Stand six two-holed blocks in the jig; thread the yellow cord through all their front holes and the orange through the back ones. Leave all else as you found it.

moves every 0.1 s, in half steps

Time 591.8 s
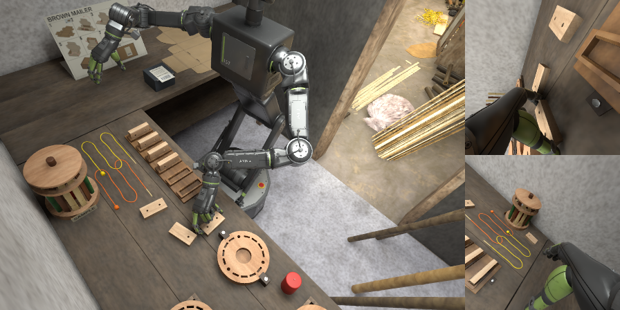C550 R402680492500600500436500423096t515488623i521606624m504606625r487607622l472604602e416665580 L507742374542583463566500575093t515508624i524397625m506404625r490460566l478461559e579690417

Lt500484503i500507502m500508500
Lm500509500r500500497l501500497
L503494500t500487502i500506502m500511500r500500497
L503478500m500510500r500500497l501500498
L500460503t500486502r500500497l500500498
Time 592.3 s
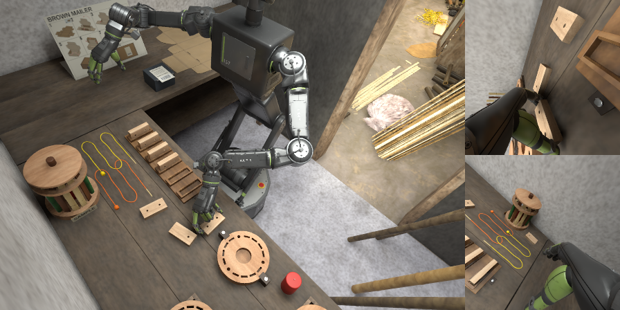C550 R402680492500600500436500423096t515488623i521606624m504606625r487607622l472604602e416665580 L507740373542583463566500575089t515506625i524399626m506404625r490460561l479461556e580689417

L498444509e500474487
L494442511504500505500r500499497l500500498
L493456512513502512500
L492468517522502521500l500499498
L489470522526502525500r499499498l500499498
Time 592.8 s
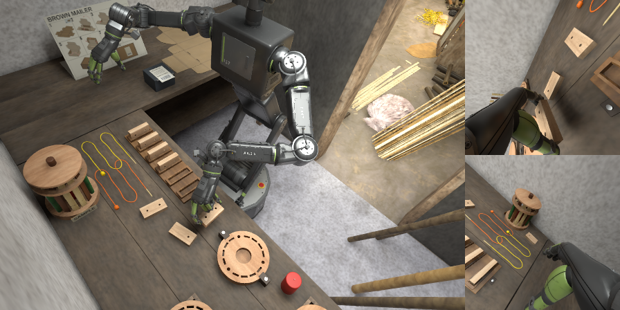C550 R402680492500600500436500423096t515488623i521606624m504606625r487607622l472604602e416665580 L505727377534589470567499574089t515506625i524399626m506404625r491459558l479460553e582684415

L486470529526502525500
L482470534526502525500
L479472534525500526500r500498499l500499499
L482476531525500526500
L483480530526502525500
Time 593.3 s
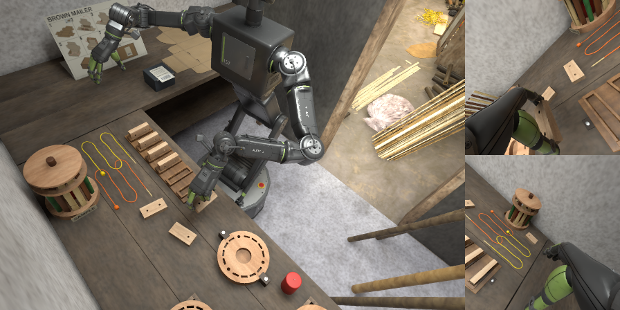C550 R402680492500600500436500423096t515488623i521606624m504606625r487607622l472604602e416665580 L499720386510599493568498573088t515505625i524401626m506404625r490457556l478459551e587683415

L484484531526502525500
L484488531525502526500e516498502
L482488531525502526500
L482492531526502525500
L482494534526502525500
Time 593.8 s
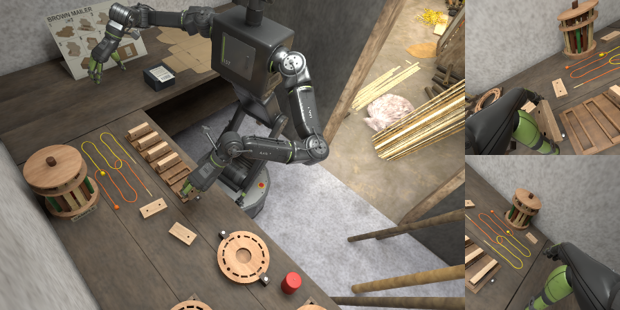C550 R403680492500600500436500423096t515488623i521606624m504606625r487607622l472604602e416665580 L492716395486598517570498571088t515505625i524401626m506404625r490457556l478458551e591684416

L482496534525502526500i500503501
L479498534525502526500
L479502534526502525500
L477504538526502525500
L477508540525500526500
